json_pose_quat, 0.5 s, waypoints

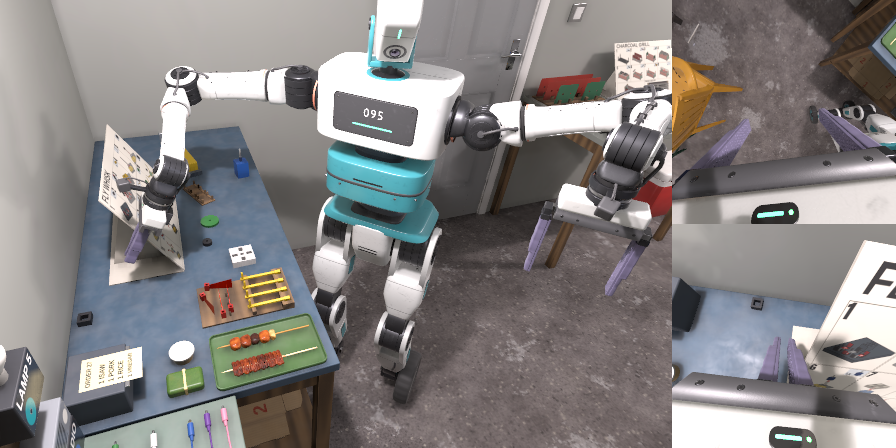R 511 -474 110, 36 -37 -86, -72 -70 0, 14. L 351 472 325, 0 0 -100, 0 -100 0, 128. Base. Camera 1078 310 871, -74 -31 -60, -42 91 5
{"right": {"position": [0.511, -0.474, 0.110], "rotation": [0.103, 0.888, -0.376, 0.245], "gripper": 0.014}, "left": {"position": [0.351, 0.472, 0.325], "rotation": [0.000, 1.000, 0.001, 0.000], "gripper": 0.128}, "base": [0.000, 0.000, 0.000]}

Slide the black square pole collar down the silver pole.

{"right": {"position": [0.559, -0.437, 0.109], "rotation": [0.106, 0.887, -0.375, 0.248]}}
